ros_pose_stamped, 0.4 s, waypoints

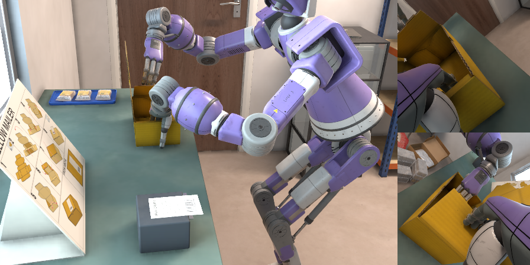R 559 -122 960, 29 0 -96, -3 100 -1, 96, tips 15 -11 123, 21 102 125, 4 105 125, -12 105 121. L 536 109 838, 11 1 -99, 0 100 1, 70, tips 15 -4 124, 21 -89 125, 4 -89 125, -13 -90 122. Base. Camera 613 1393 1480, -14 -89 -44, -99 14 2
right_pose: {position: {x: 0.5595, y: -0.1219, z: 0.9600}, orientation: {x: -0.015, y: 0.989, z: -0.001, w: 0.147}}
right_gripper: {position: 0.0960}
right_thumb: {thumb_x: 0.0149, thumb_y: -0.0109, thumb_z: 0.1232}
right_index: {index_x: 0.0210, index_y: 0.1016, index_z: 0.1254}
right_middle: {middle_x: 0.0038, middle_y: 0.1049, middle_z: 0.1250}
right_ring: {ring_x: -0.0124, ring_y: 0.1050, ring_z: 0.1214}
left_pose: {position: {x: 0.5364, y: 0.1094, z: 0.8378}, orientation: {x: 0.002, y: 0.998, z: 0.005, w: 0.055}}
left_gripper: {position: 0.0700}
left_thumb: {thumb_x: 0.0149, thumb_y: -0.0043, thumb_z: 0.1243}
left_index: {index_x: 0.0209, index_y: -0.0893, index_z: 0.1248}
left_middle: {middle_x: 0.0040, middle_y: -0.0893, middle_z: 0.1252}
left_ring: {ring_x: -0.0128, ring_y: -0.0897, ring_z: 0.1218}
base: {forward: 0.0000, left: 0.0000, turn_left: 0.000}

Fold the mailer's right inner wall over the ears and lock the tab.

right_pose: {position: {x: 0.5619, y: -0.1005, z: 0.9414}, orientation: {x: -0.014, y: 0.986, z: 0.003, w: 0.168}}
right_gripper: {position: 0.0841}
right_thumb: {thumb_x: 0.0150, thumb_y: 0.0026, thumb_z: 0.1260}
right_index: {index_x: 0.0210, index_y: 0.0964, index_z: 0.1270}
right_middle: {middle_x: 0.0038, middle_y: 0.1005, middle_z: 0.1254}
right_ring: {ring_x: -0.0124, ring_y: 0.0978, ring_z: 0.1213}
left_pose: {position: {x: 0.5357, y: 0.1095, z: 0.8236}, orientation: {x: 0.003, y: 0.998, z: 0.024, w: 0.052}}
left_gripper: {position: 0.0744}
left_thumb: {thumb_x: 0.0149, thumb_y: -0.0041, thumb_z: 0.1243}
left_index: {index_x: 0.0219, index_y: -0.0983, index_z: 0.1248}
left_middle: {middle_x: 0.0040, middle_y: -0.0895, middle_z: 0.1252}
left_ring: {ring_x: -0.0128, ring_y: -0.0903, ring_z: 0.1218}
base: {forward: 0.0000, left: 0.0001, turn_left: 0.000}
